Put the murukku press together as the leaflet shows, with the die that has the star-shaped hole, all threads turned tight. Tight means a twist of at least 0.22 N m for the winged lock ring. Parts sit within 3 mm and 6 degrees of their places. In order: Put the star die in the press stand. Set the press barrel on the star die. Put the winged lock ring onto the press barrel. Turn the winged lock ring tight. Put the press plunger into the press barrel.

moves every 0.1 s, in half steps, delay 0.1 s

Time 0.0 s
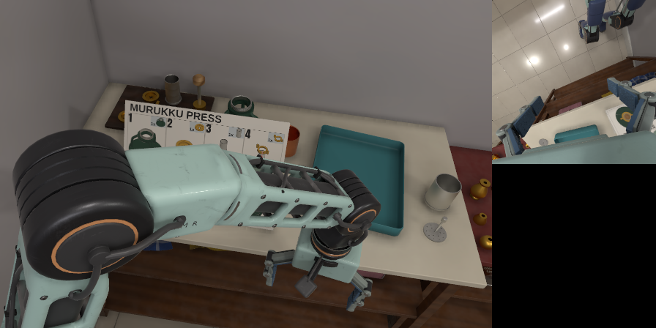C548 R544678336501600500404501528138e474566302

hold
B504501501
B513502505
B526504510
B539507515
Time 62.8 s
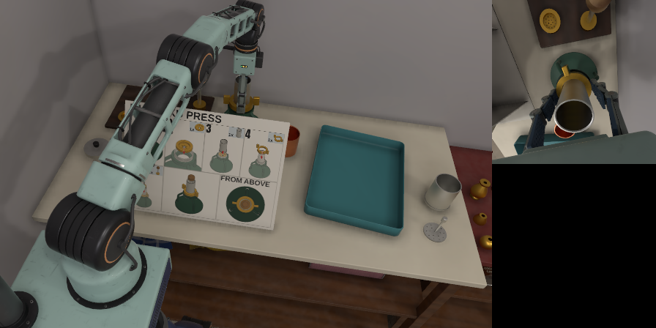C548 R512704506500600500508500600075e479619426

hold
R500500502500504500500
hold
hold
R500500502500502500535
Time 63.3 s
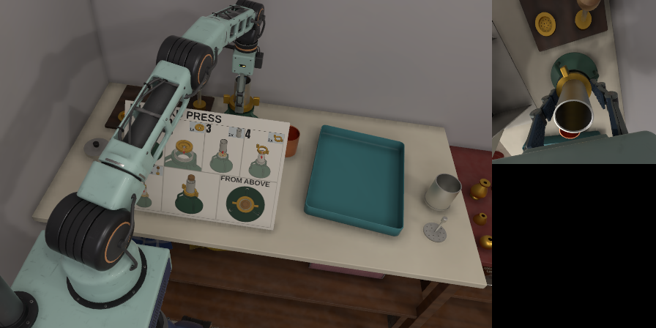C548 R512704506500600499515501599075e479620426

hold
hold
R500500498
hold
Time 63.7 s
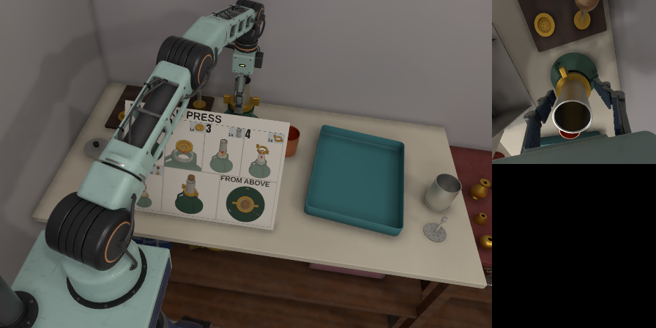C548 R512704506500600499516501599096e479620427

hold
hold
hold
R500484500502498500500
R500466500
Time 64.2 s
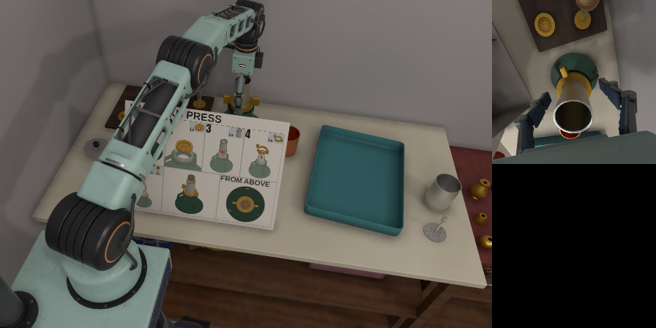C548 R512704506500600499516501599110e479620426

R500438500
R498422500
R489412498500494498500
R476416490500482498460e490456481
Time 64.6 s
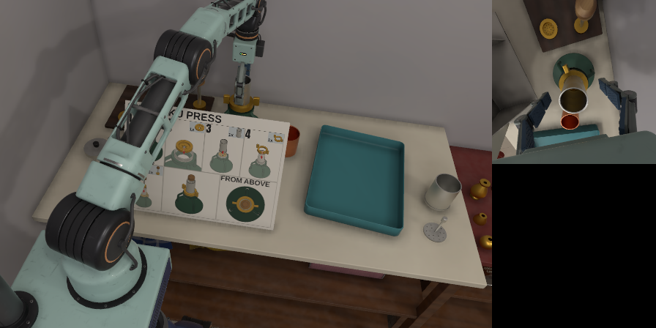C548 R512692506500600501515499599110e478615425

R450432481499464496460
R430450474501446492460
R412470476502430489460
R410486486502422489468
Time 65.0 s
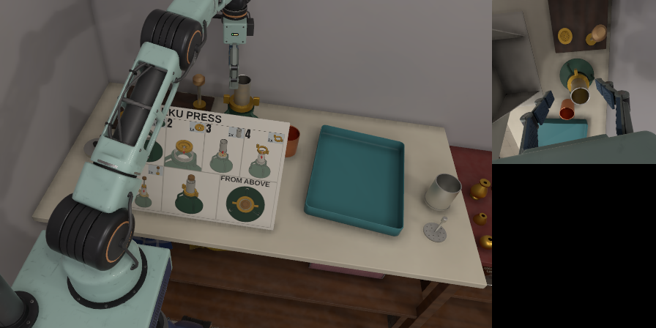C548 R502678503504600501489499599092e473600418

R418502507502420491500
R430512529504418491500
R445524553509418492500
R459530573509420494500
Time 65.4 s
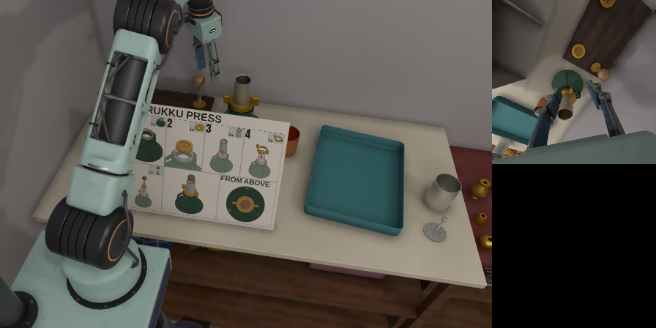C548 R484677504510599508434500575060e465591413

R473536586509424496500
R482542589510434498500
R491542571510450498500
R495538550508466499500
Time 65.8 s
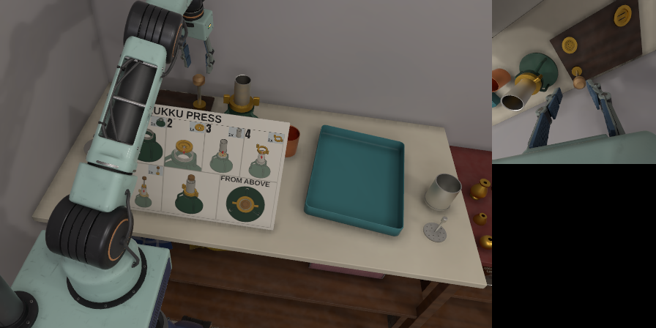C548 R477684521505598519404500528060e467603422

R497530527504482499500
R500522510502494502500
R500514502
R502506500
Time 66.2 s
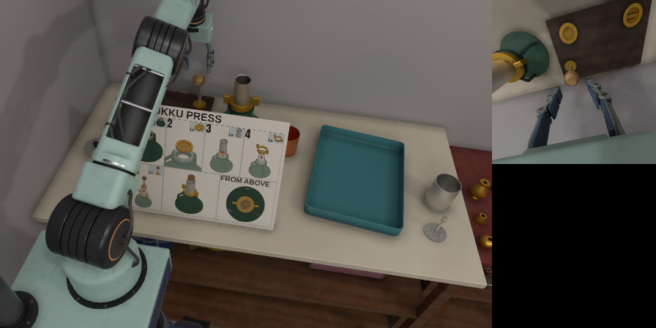C548 R476691529502598522401500511060e468611426

R500504500
hold
hold
hold
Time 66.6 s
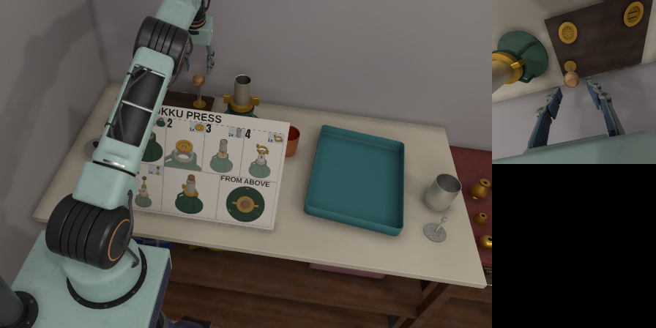C548 R476692528502597523401499512060e468611426

hold
R504514497
R505528495500500498500
R506540497
R502542498
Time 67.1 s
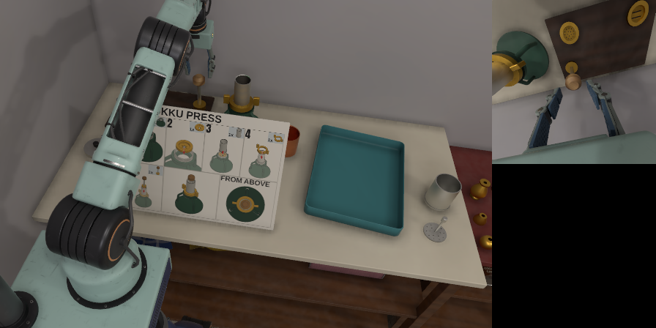C548 R477696528503597523401500512060e468611426

R502534500
R500522498
R500512500
R500506500
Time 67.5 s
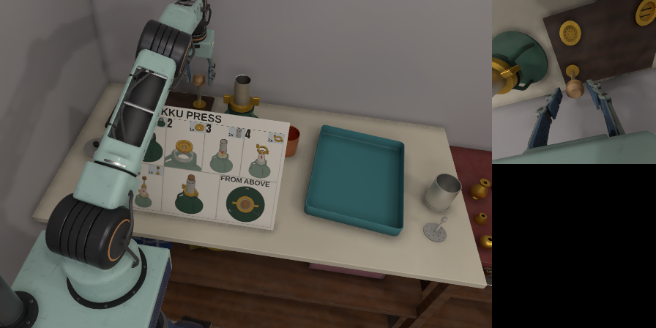C548 R477703528503597523401500512060e469613427

hold
hold
R500500500500500500468
hold
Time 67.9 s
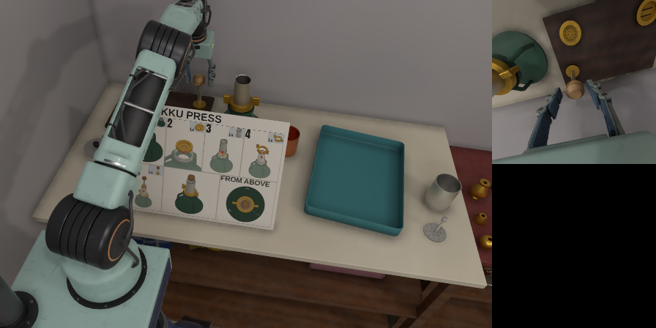C548 R477703528503597523401500512060e469613427

hold
hold
hold
hold
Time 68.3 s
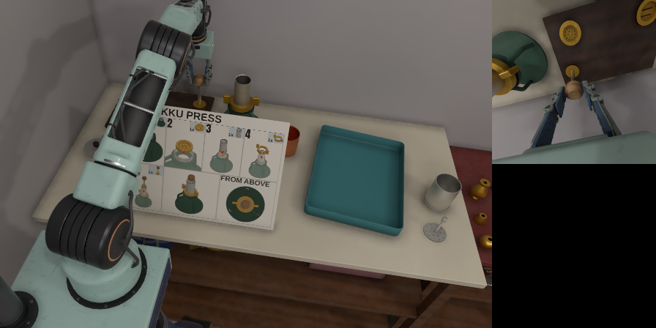C548 R477703528503597523401500512039e469613427

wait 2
R500484500
R500462500
R498430502
R500408500
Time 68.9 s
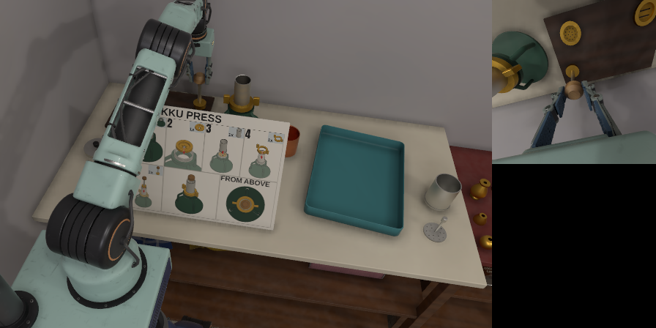C548 R477700528503597522401500512039e469612427

R511396494
R524398485e514470479
R539404479e522468476
R550406472e521466472
